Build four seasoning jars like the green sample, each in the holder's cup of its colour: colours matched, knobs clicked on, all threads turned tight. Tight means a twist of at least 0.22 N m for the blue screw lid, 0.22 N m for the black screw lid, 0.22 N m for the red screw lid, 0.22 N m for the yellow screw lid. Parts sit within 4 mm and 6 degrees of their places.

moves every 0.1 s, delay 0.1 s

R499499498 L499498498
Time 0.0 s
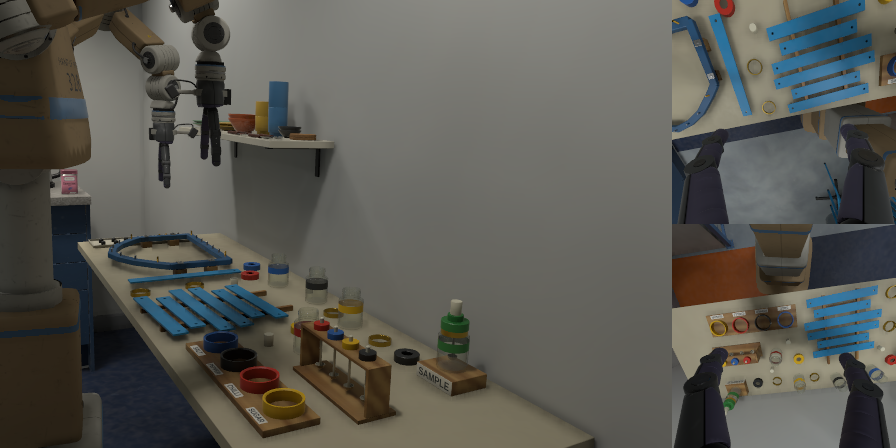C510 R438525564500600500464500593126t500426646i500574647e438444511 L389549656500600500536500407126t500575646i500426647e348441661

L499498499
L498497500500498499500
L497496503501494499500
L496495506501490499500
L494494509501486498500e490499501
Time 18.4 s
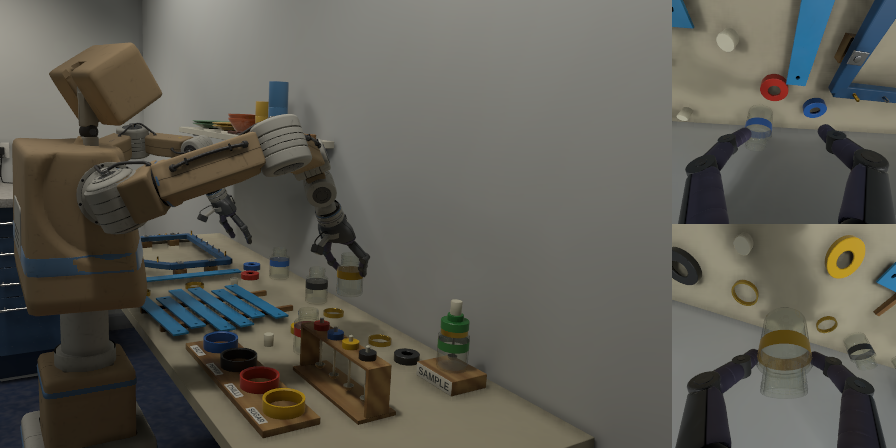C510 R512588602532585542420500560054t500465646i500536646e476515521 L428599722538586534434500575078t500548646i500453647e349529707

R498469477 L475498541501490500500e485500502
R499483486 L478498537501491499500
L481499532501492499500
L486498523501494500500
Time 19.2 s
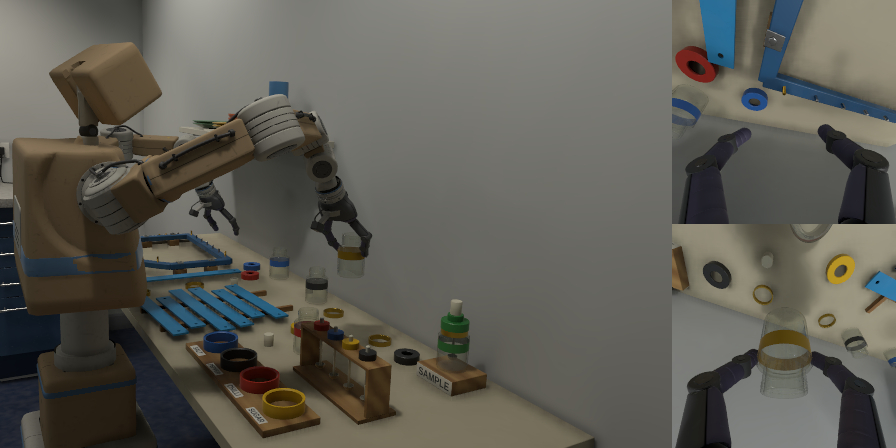C510 R512576593532585542420500560054t500465646i500536646e473508512 L413599747532585542420500560078t500548646i500453647e338531708

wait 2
B500500499
B496498491
B488494476
B480489460
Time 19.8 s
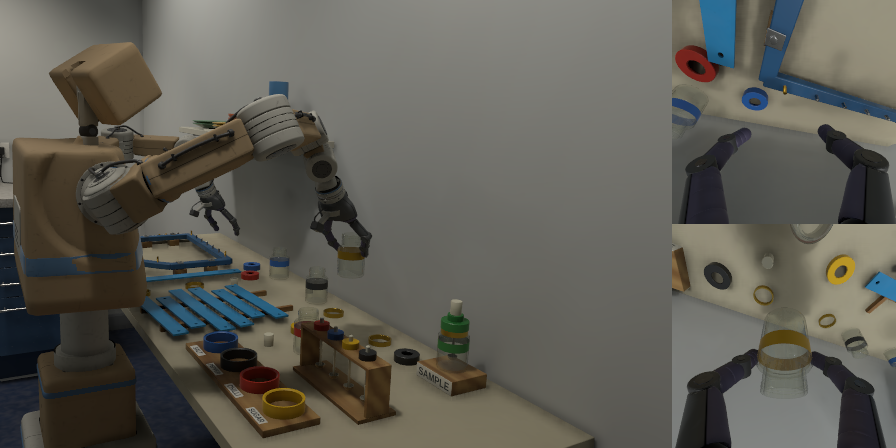C510 R512576592532585541421500561054t500465646i500536646e472508510 L414599746532585541421500561078t500548646i500453647e339531708

B473486446
B468484437
B465483431
B465483431
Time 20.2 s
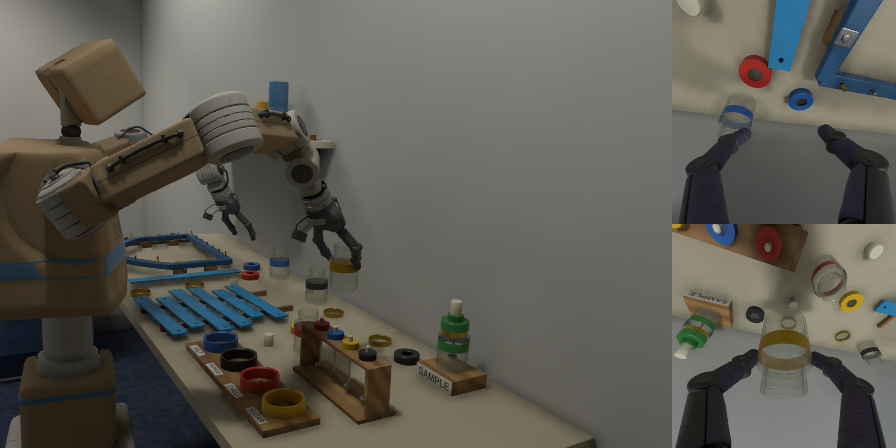C510 R506576559538585536431500572054t500465646i500536646e455508485 L433598726538585536431500572078t500548646i500453647e353531701

B467484435
B472486445
B479489458
B487493474
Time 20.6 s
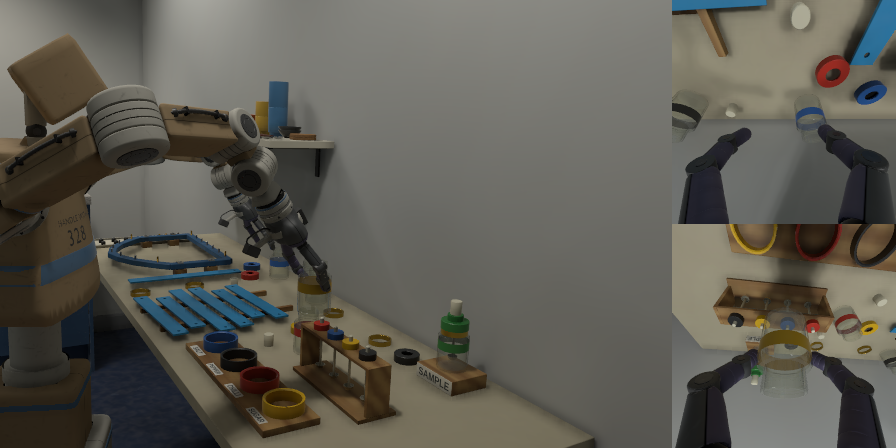C510 R492576521544585529445500584054t500465646i500536646e428508458 L451598699544585529445500584078t500548646i500453647e368531689

hold
hold
hold
hold
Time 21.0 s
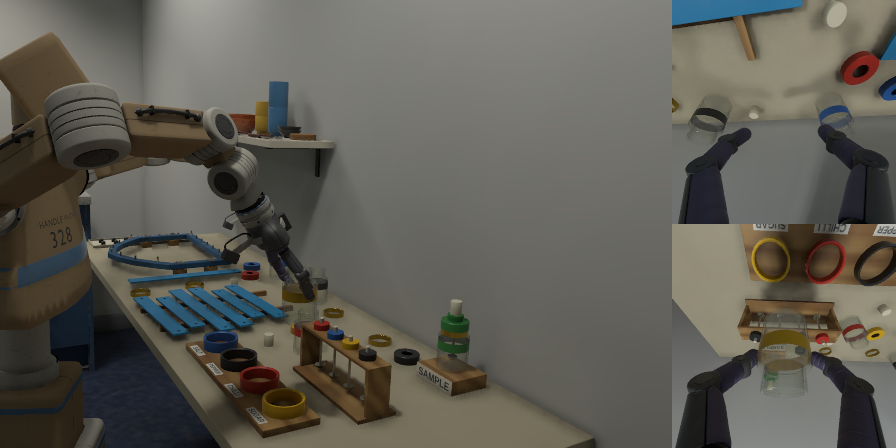C510 R488576512545585527449500586054t500465646i500536646e421508453 L455599692545585527449500586078t500548646i500453647e372531685

hold
hold
hold
hold
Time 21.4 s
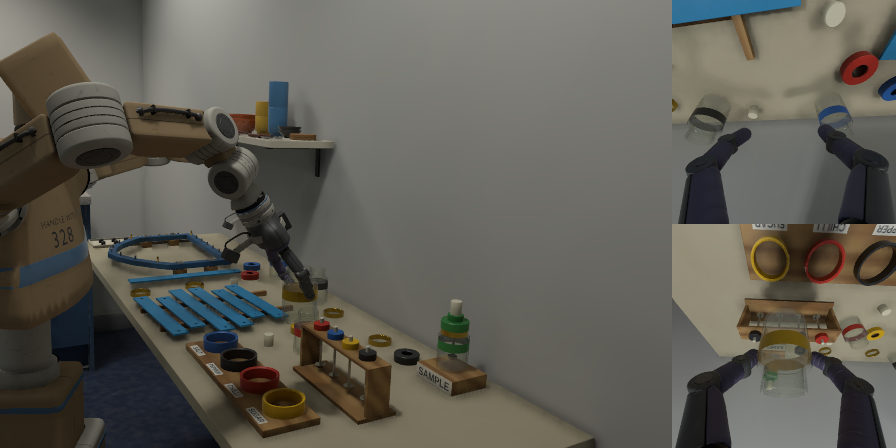C510 R488576513545585526449500586054t500465646i500536646e421508452 L455599692545585527449500586078t500548646i500453647e372531685

L497499511
L495499523
L494500534
L493500540
